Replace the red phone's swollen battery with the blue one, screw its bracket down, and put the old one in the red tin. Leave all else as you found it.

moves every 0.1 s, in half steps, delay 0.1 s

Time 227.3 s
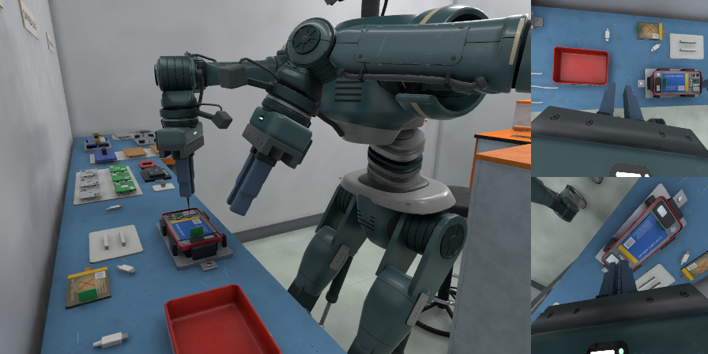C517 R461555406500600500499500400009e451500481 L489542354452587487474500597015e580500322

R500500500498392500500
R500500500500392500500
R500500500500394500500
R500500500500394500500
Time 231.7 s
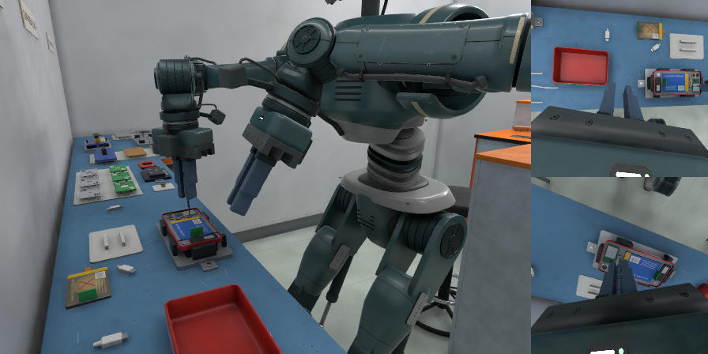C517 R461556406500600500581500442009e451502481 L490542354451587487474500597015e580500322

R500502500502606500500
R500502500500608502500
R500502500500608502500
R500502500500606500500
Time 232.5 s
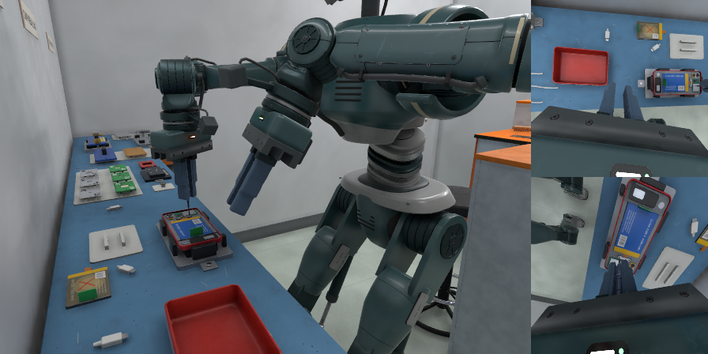C517 R461556406500600500440500420009e451502481 L489542354451587487474500597015e580500322

R500498500500562500500
R500492500500522500500
R500492500500504500500
R500494500
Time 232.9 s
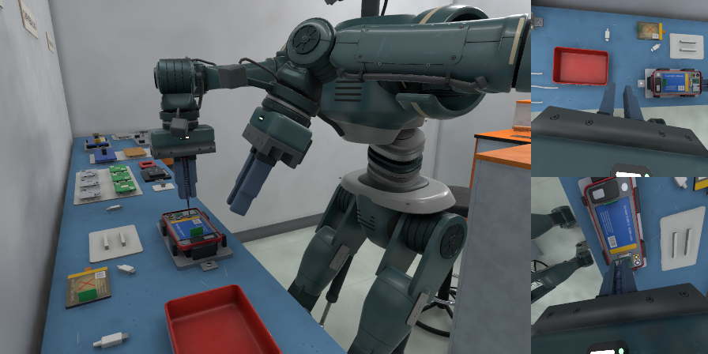C517 R461556406500600500410500457009e451503481 L489542354452587487474500597015e580500322

hold
hold
hold
R500500500500456500500
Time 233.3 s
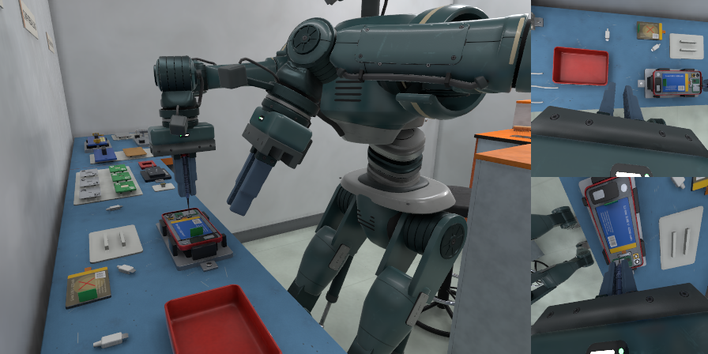C517 R461555406500600500410500457009e451502481 L489542354452587487474500597015e580500322

R502500500500412500500
R502500500500394498500
R500500500500392498500
R500500500498392500500
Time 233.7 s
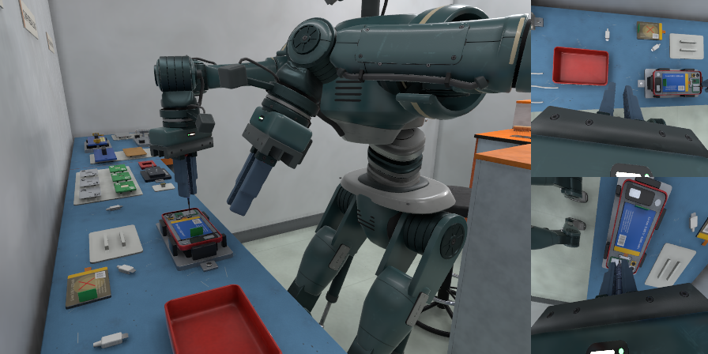C517 R462555406500600500451500413009e451502480 L489542354451587487474500597015e580500322

R500500500498394500500
R500500500500394500500
R500500500500394500500
R500500500500394500500
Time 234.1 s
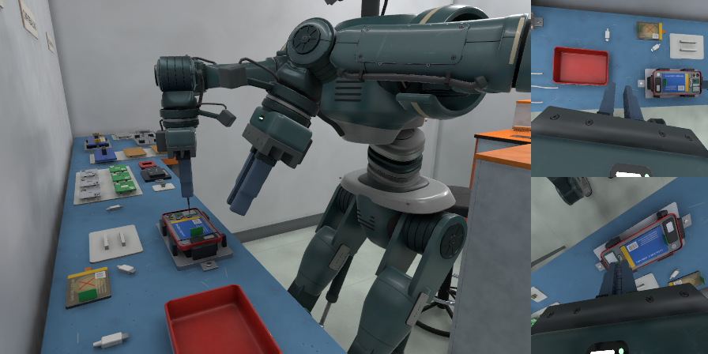C517 R462555406500600500528500404009e451502481 L489542354452587487474500597015e580500322

R500500500500392498500
R500500500500392498500
R500500500500394500500
R500500500498394500500
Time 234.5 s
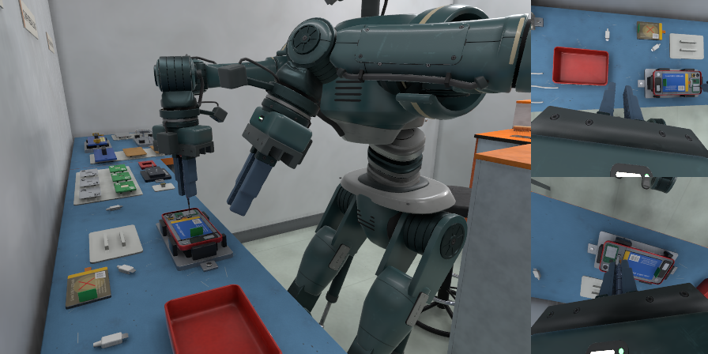C517 R462555406500600500588500453009e451501480 L489542354452587487474500597015e580500322

R500500500498392498500
R500500502500392498500
R500500500500394500500
R500500500500394500500
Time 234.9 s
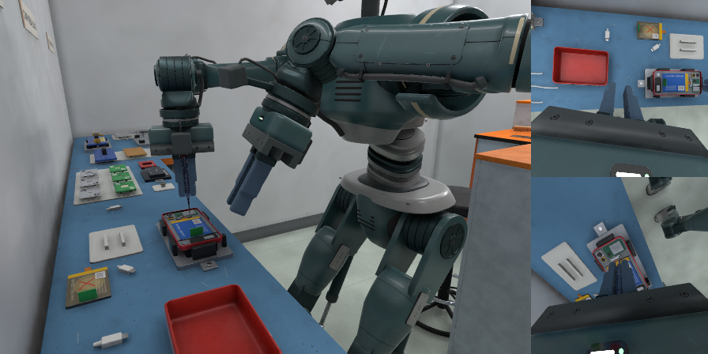C517 R461555406500600500595500530009e451501481 L489542354452587487474500597015e580500322

R500500500500392500500
R500500500500392498500
R500500500500394498500
R500500500500394500500
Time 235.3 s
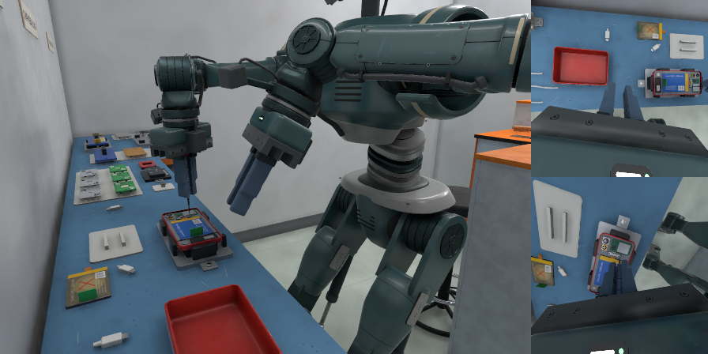C517 R461555406500600500545500589009e451501481 L489542354452587487474500597015e580500322

R500500500498394500500
R500498500498392498500
R498500500500392498500
R498500500500394500500
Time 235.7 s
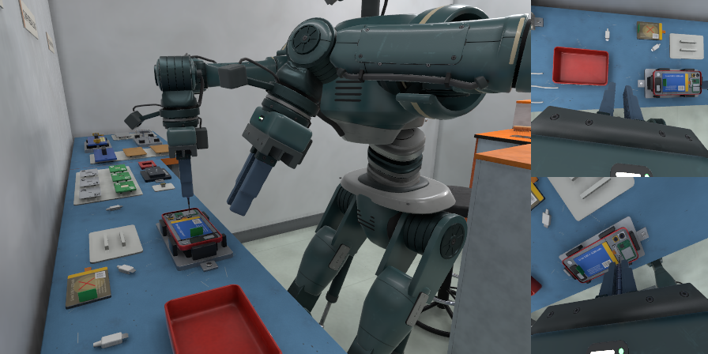C517 R461555406501600499468501595009e451501481 L489542354452587487474500597015e580500322

R500500498500402500500
R500502500500438500500
R500506500500476500500
R500508500
